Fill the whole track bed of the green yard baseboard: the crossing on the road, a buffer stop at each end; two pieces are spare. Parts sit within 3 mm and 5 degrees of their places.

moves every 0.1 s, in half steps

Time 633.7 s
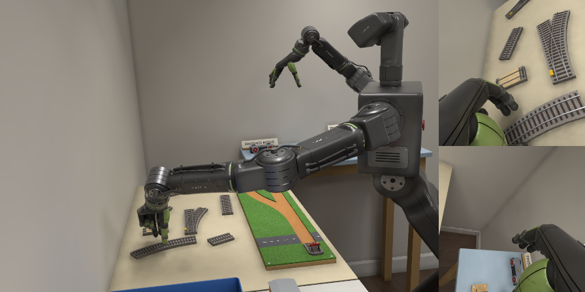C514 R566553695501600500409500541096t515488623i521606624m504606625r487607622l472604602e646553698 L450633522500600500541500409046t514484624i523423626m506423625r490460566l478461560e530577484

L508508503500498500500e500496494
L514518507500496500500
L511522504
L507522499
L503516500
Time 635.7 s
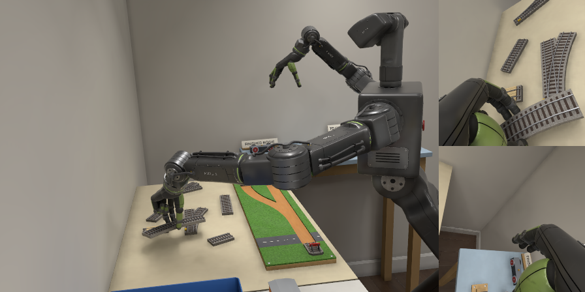C514 R566553695501600500409500541096t515488623i521606624m504606625r487607622l472604602e645553698 L458626531500600500555500417033t515480625i524432626m506431625r490460561l479461555e535572474

L574478584502458499500
L573490587502456499500i499506498m500506498r500499497l500499498
L573498587502454499500
L577498592502454499500
L579496593500450500500
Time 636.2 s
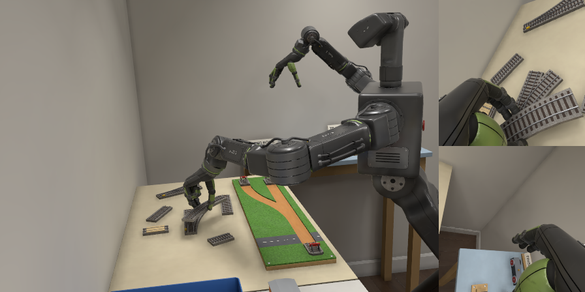C514 R566553695501600500409500541096t515488623i521606624m504606625r487607622l472604602e645553698 L480624557500600500586500449033t515480624i523432625m506431625r490459557l479460552e535570474

L581496599500448500500r500499499l500499499
L581496599500448500500
L583498598500448500500
L581498596500446500500r499499499l500499500e460510636
L581498596502446499500e472508654
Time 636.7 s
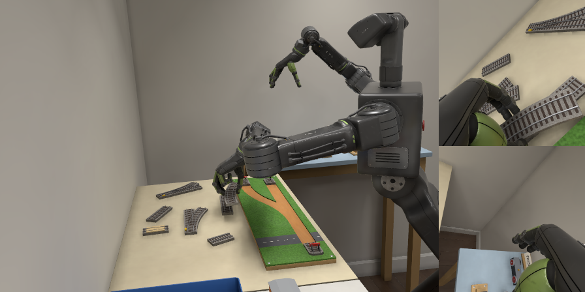C514 R566553695501600500409500541096t515488623i521606624m504606625r487607622l472604602e645553698 L502624585500600500600500496033t515479624i523432625m506431625r490458556l478458551e523574502

L579500593500450500500e488510654
L575504586499454498500e501496648
L563512572499460498500e511478631
L549518556500468500500e516474603
L534522536501478502500e514480568
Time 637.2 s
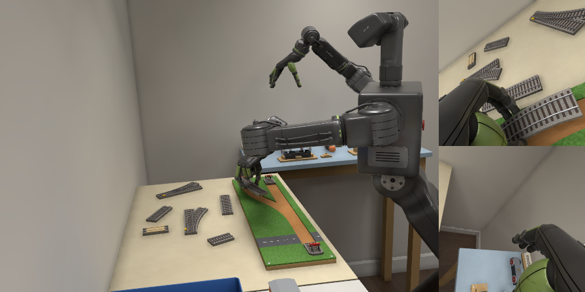C514 R566553695501600500409500541096t515488623i521606624m504606625r487607622l472604602e645553698 L519628605500600500595500532033t515480624i523432625m506431625r489458556l478458551e524572538

L519522518502488499500e510492539
L509514508502494499500e507498523
hold
L502500499
L500498497500500500500
hold
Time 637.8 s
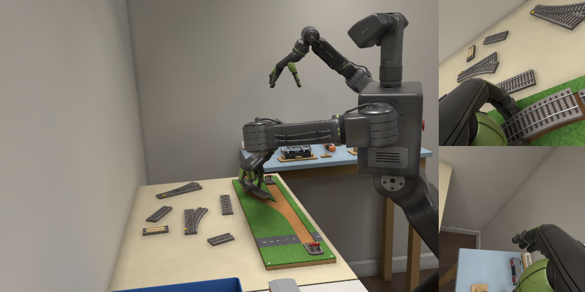C514 R566553695501600500409500541096t515488623i521606624m504606625r487607622l472604602e645553698 L520630607500600500593500536033t515479624i523432625m506431625r489458556l478458551e525571543

L500500500
L498504504500498500500
L497510503
L498514501
L500514500
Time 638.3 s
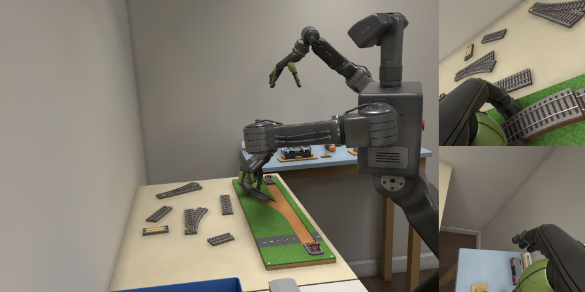C514 R566553695501600500409500541096t515488623i521606624m504606625r487607622l472604602e645553698 L520633608500600500593500537033t515479624i523432625m506431625r489458556l478458551e525572544

L500508500
L498504501
L498500501500502500500
L500498500t500493499i500503499m500503499
Lt500499500i500500501m500500501
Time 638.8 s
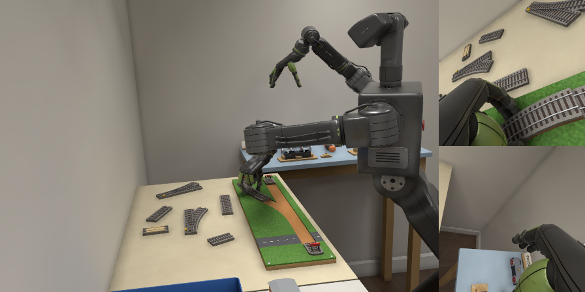C514 R566553695501600500409500541096t515488623i521606624m504606625r487607622l472604602e645553698 L520634609500600500593500536034t515480624i523431625m506431625r489458556l478458551e526573545

Lt500502500i500498500m500498500
L502498499501502502500t500504500i500496500m500496500
L506498500t500505499i500493499m500492499r500501502l500501501
L513498502500500500500t500503500r501503503l501502505
L517498504t501500500i500496500m500496500r500502506l500501503
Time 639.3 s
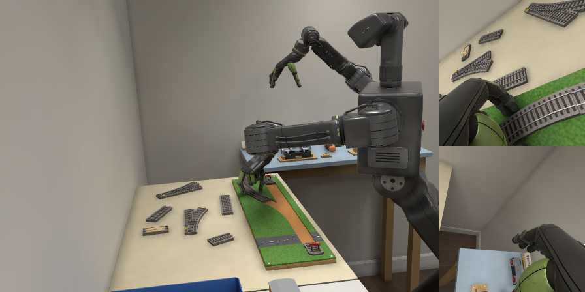C514 R566553695501600500409500541096t515488623i521606624m504606625r487607622l472604602e645553698 L521634610500600500593500536046t515485624i523424625m506423625r490460558l478460554e526573546

L513498502t500499500r500501504l501501506
L504498499r500500503l501501504
L498498494r500500502
L495500494r500500502
Lr500500502l500500501
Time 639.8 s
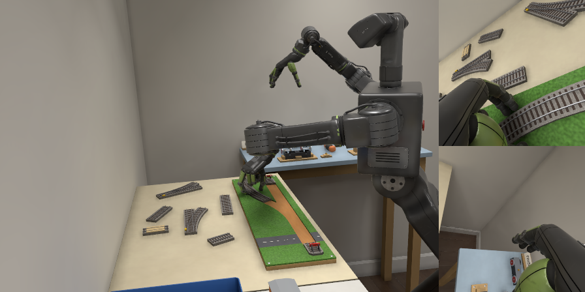C514 R566553695501600500409500541096t515488623i521606624m504606625r487607622l472604602e645553698 L521635610500600500593500536046t515484624i523423625m506423625r490460563l479461558e526573546

L500498497r500500502l500500501
Lr500500502
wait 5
L493476492500502500500
L483456486500506500500
L453460467502516499500e481466448
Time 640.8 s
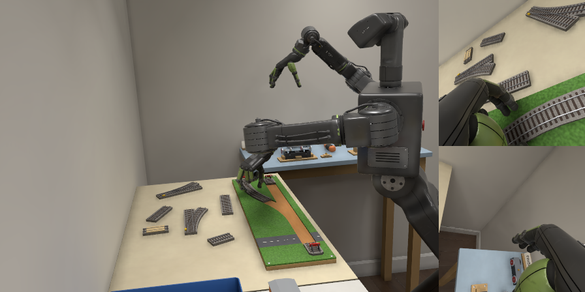C514 R566553695501600500409500541096t515488623i521606624m504606625r487607622l472604602e645553698 L520631609500600500594500535046t515484624i523423625m506423625r490460566l478461559e525571544

L421482446502528499500e476468418
L405504437500532500500
L412520439500532500500
L436522457501524502500
L465520475501514502500
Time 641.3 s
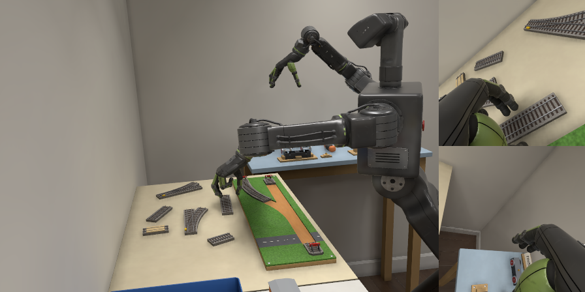C514 R566553695501600500409500541096t515488623i521606624m504606625r487607622l472604602e645553698 L498631595500600500600500509046t515484624i523423625m506423625r490460566l478461559e521567522

L488510489
hold
hold
L500498497
L500500497
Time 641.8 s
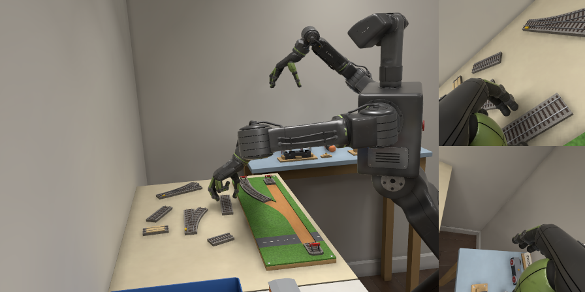C514 R566553695501600500409500541096t515488623i521606624m504606625r487607622l472604602e645554698 L496633594500600500600500506046t515484624i523423625m506423625r490460566l478461559e521568520

L499508496500498500500
L500516494500496500500
L500520494
L502520496
L500516497
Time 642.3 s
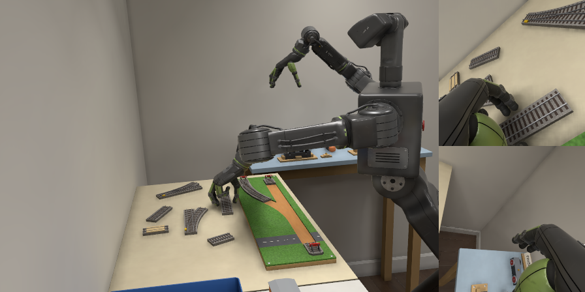C514 R566553695501600500409500541096t515488623i521606624m504606625r487607622l472604602e645554698 L496638593500600500600500508046t515484624i523423625m506423625r490460566l478461559e521571520

L500510497t500495500i500505500m500505500e500498503
L500504497
Li500505500m500505500
L503502497500502497500t500496500i500505500m500505500
Li500505500m500505500
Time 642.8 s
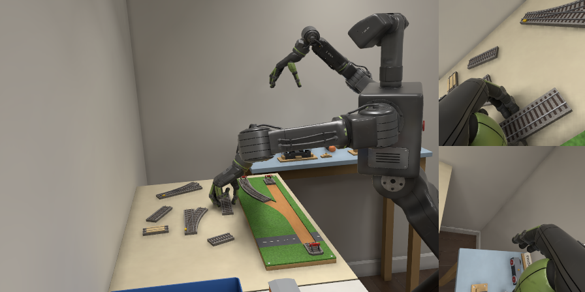C514 R566553695501600500409500541096t515488623i521606624m504606625r487607622l472604602e645554698 L496638593500600500600500507036t515480624i524428625m506428625r490460566l478461559e521570520

Lt500501500i500505500m501500500
L503504497500502500500t500499500i500501500m500501500
Lt501494499i500502499m500502499
L506500498t501489498i500504499m500504499r500499498l500500497
L507480499t501487498i500505499m500506499r500500497l501500497
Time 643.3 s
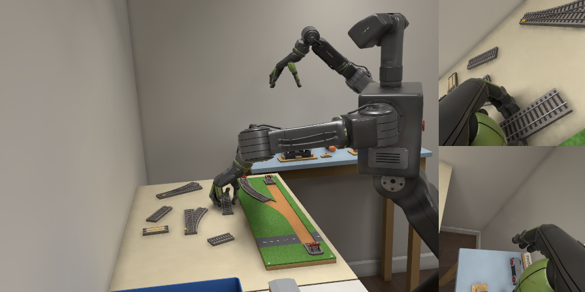C514 R566553695501600500409500541096t515488623i521606624m504606625r487607622l472604602e645554698 L496638593500600500600500506034t515479624i524429625m507429625r490460564l478461558e521570520

L511456501m500506498
L527442506i499506499r500500497l501499498
L546444513m499507498r500500497l501499498
L568452523500498500500m499506498l500500498
L587466527500496500500r500500497l500500498e502482548
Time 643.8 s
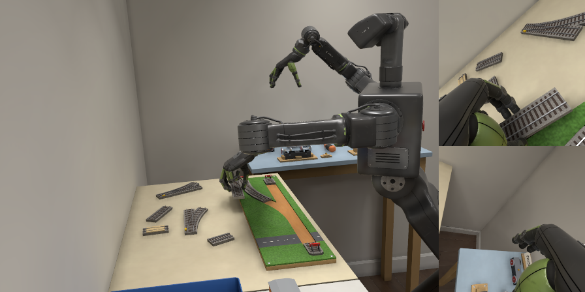C514 R566553695501600500409500541096t515488623i521606624m504606625r487607622l472604602e645554698 L508625598500600501600500508034t515478624i524430625m506430625r490460560l479460554e521565523

L601480534500496500500
L605492536r500499497l500499498
L604502534499498498500e515492578
L594508529499496498500e519488579
L575514522r500499499l500499499e520500565
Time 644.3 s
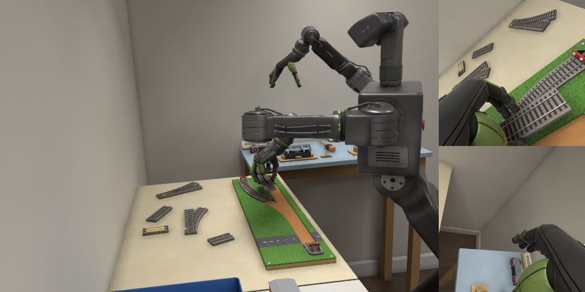C514 R566554695501600500409500541096t515488623i521606624m504606625r487607622l472604602e645553698 L535625607500600500599500511034t515479624i524430625m506430625r490459557l478459552e524563542

L557524517e517520547
L535524509
L518520503r499499499
L507510499
hold
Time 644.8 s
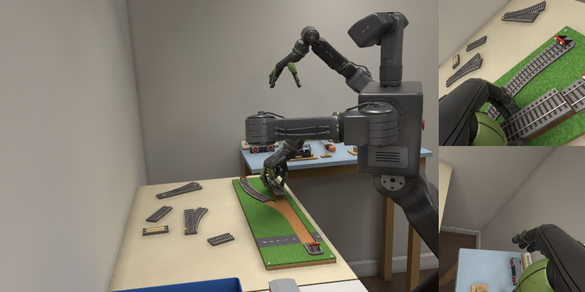C514 R566553695501600500409500541096t515488623i521606624m504606625r487607622l472604602e645553698 L541630610500600500599500511034t515479624i524430625m506430625r490458556l478458551e527567549

L502498499
hold
hold
L500502497
L500506497501498502500
L500512497
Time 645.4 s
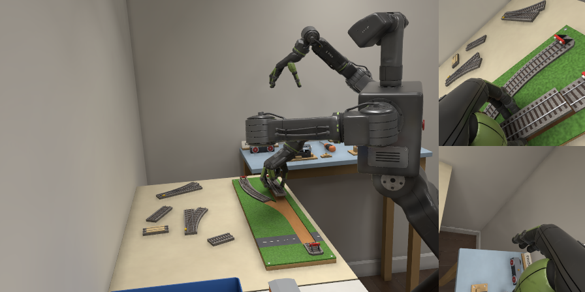C514 R566553695501600500409500541096t515488623i521606624m504606625r487607622l472604602e645553698 L541632610500600500599500511034t515479624i524430625m506430625r490458556l478458551e527568549

L500514497
L500512500
L500506503
L501502504
L501498504t500491498i500504499m500504499r500499500
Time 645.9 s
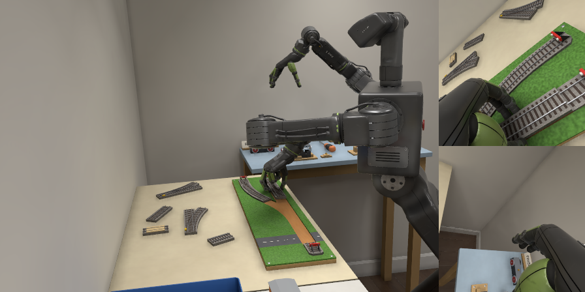C514 R566553695501600500409500541096t515488623i521606624m504606625r487607622l472604602e645553698 L541634611500600500599500512034t515479624i524430625m506430625r490458556l478458551e527570550

Lt500497500i500501500m500501500
Lt500501500i500499500m500499500r500501500
L502498499t500503500i500497500m500497500r500501500
Lt501503500i500496500m500497500
L507498499m500497500
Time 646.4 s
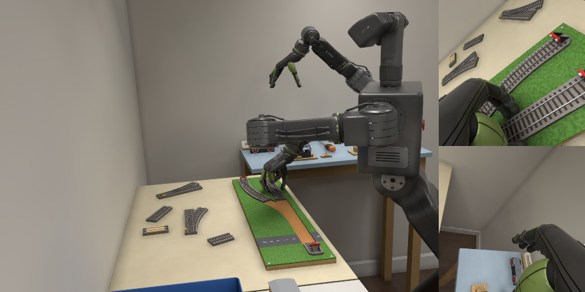C514 R566553695501600500409500541096t515488623i521606624m504606625r487607622l472604602e645553698 L541634611500600500599500512040t515482624i524426625m506427625r490458556l478458551e528570551

L511498498t500501500i500498500m500498500r500500502l500502504
L511498498i500499500r500501506l500501504
L507498496t500501500i500498500m500498500l500501503
L502498496i500498500m500498500r500501503l501502503
L497498497r500500502l501502503
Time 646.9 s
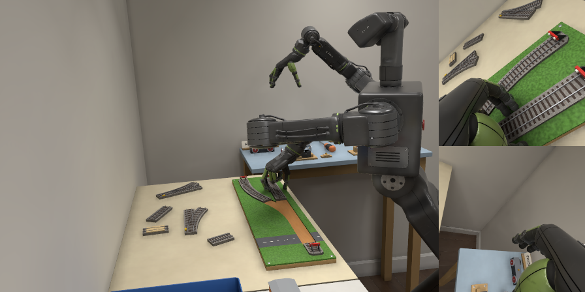C514 R566553695501600500409500541096t515488623i521606624m504606625r487607622l472604602e645553698 L543634611500600500599500511045t515483624i524423626m506423625r490460562l478461556e528570551

L496498498t500501500r500500502l501501504
L497498497r500500502l501500502
Lr500500502
Lr500500502l500499501
L500494497
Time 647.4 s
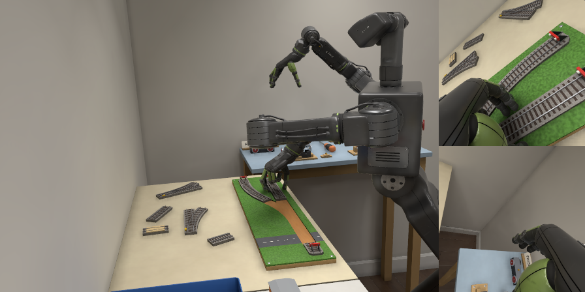C514 R566553695501600500409500541096t515488623i521606624m504606625r487607622l472604602e645553698 L542634611500600500599500512046t515483624i524423626m506423625r490460565l479461559e528570551

L499476496
L495454491500502500500e495464494
L486446478500508500500e489440478
L477446462500512500500e482434452
L463450442502516499500e477444422
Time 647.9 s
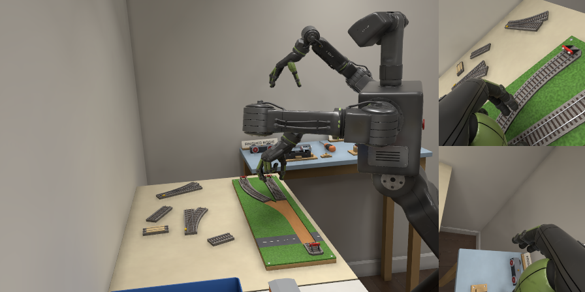C514 R566554695500600500409500541096t515488623i521606624m504606625r487607622l472604602e645553698 L538623606499600501600501505046t515483624i524423626m506423625r490460566l478461560e525559545

L453458427499520498500e476462396
L446448423500522500500e484460384
L450448424500522500500e493466379
L459448438500518500500e501470395
L471456454500512500500
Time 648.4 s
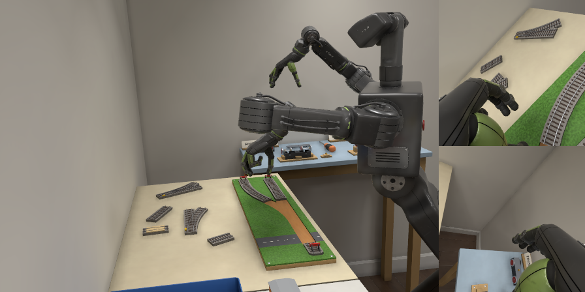C514 R566553695501600500409500541096t515488623i521606624m504606625r487607622l472604602e645553698 L525610587500600501599500487046t515483624i524423626m506423625r490460566l478461560e522549515

L482470470500508500500
L490484482
L495492491500502500500
hold
hold
hold
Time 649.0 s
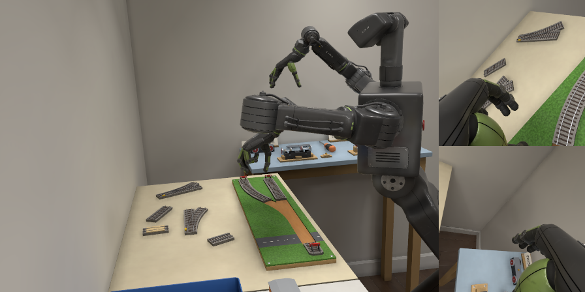C514 R566553695501600500409500541096t515488623i521606624m504606625r487607622l472604602e645553698 L523606584500600500599500483046t515483624i524423626m506423625r490460566l478461560e523547507

B501499495
B504494482
B509488464
B512482449
B514480441
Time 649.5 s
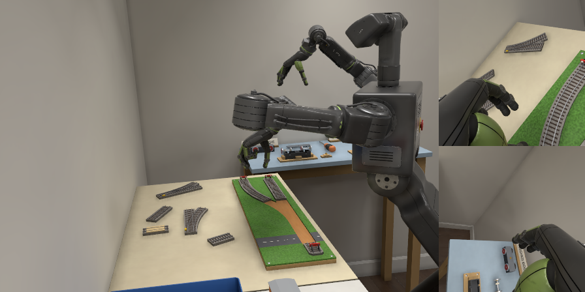C514 R577553705501600501413500549096t515488623i521606624m504606625r487607622l472604602e657553701 L524606599500600501597500474046t515483624i524423626m506423625r490460566l478461560e517547524

B514480441
B512482449
B508487463
B504494481
L499498490
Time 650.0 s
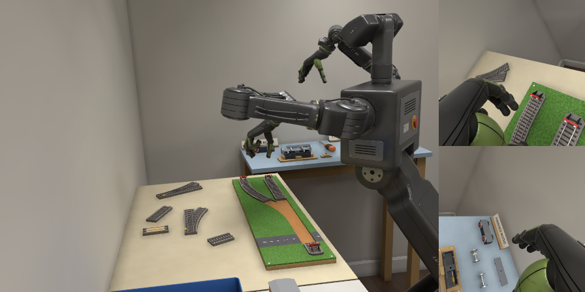C514 R601554724500600500422500563096t515488623i521606624m504606625r487607622l472604602e678553705 L531606627500600500591500459046t515483624i524423626m506423625r490460566l478461560e511547552

hold
hold
hold
hold
hold
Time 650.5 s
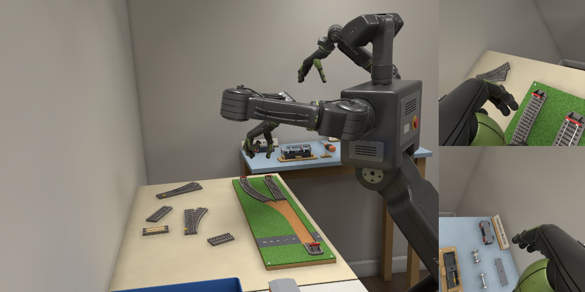C514 R600553722501600500422500563096t515488623i521606624m504606625r487607622l472604602e677553705 L530607626500600500591500459046t515483624i524423626m506423625r490460566l478461560e511547552

hold
hold
hold
L498500494
L492500491500502500500
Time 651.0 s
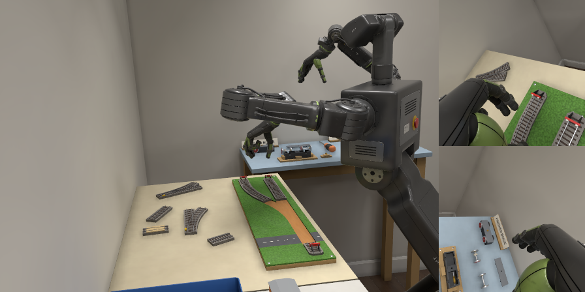C514 R600553722501600500422500562096t515488623i521606624m504606625r487607622l472604602e677553705 L530607626500600501591500459046t515483624i524423626m506423625r490460566l478461560e511548552

L479504479500508500500
L464510465500512500500
L444516448500518500500
L427520434502524499500
L416524425502528499500e522526364
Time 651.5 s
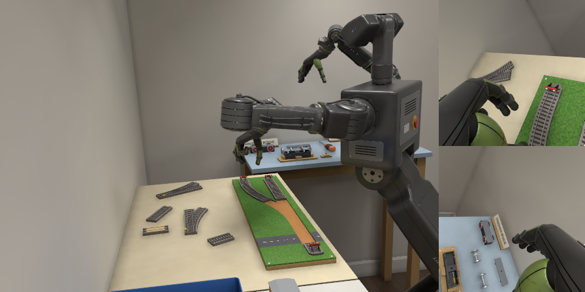C514 R600553722501600500422500562096t515488623i521606624m504606625r487607622l472604602e677553705 L518610616501600500585500447046t515483624i524423626m506423625r490460566l478461560e510553530

L409526420501528502500
L408524421501528502500
L406526420500530500500
L406526420500530500500
L408524421501530502500
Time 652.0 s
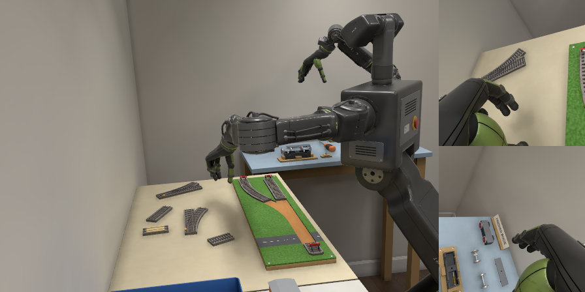C514 R600553722501600500422500563096t515488623i521606624m504606625r487607622l472604602e677553705 L493618594501600500567499426046t515483624i524423626m506423625r490460566l478461560e521560500

L406526420501530502500
L406524420501530502500
L406518420500530503500
L408510421500532503500e498500507
L406504420498532501500e485500519
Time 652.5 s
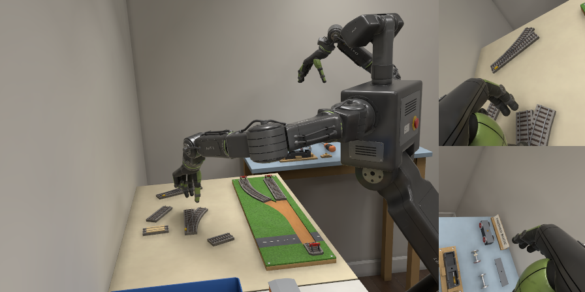C514 R600553722501600500422500562096t515488623i521606624m504606625r487607622l472604602e677553705 L467624572501600500545500410046t515483624i524423626m506423625r490460566l478461560e525562495

L409502420498530501500e478502535
L418510428501528502500e470506545
L426518437501524502500
L438526448498520501500
L449528457498516501500
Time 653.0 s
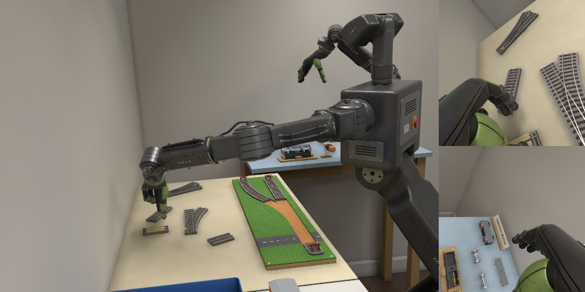C514 R599553722501600500422500562096t515488623i521606624m504606625r487607622l472604602e677553705 L446628554501600501522500402046t515483624i524423626m506423625r490460566l478461560e517565508

L465524469500510503500
L481520482500506503500
L494510490
L499502496
hold
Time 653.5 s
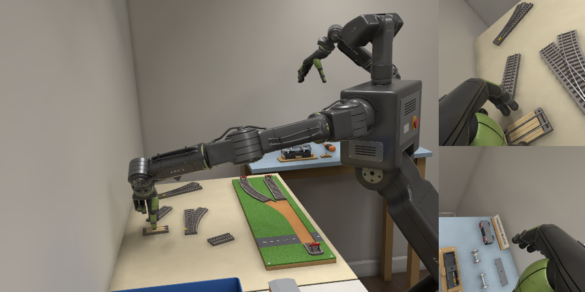C514 R599553722501600500422500563096t515488623i521606624m504606625r487607622l472604602e677553705 L440633549500600501516501401046t515483624i524423626m506423625r490460566l478461560e513570518

hold
hold
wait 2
L504496502
hold
hold
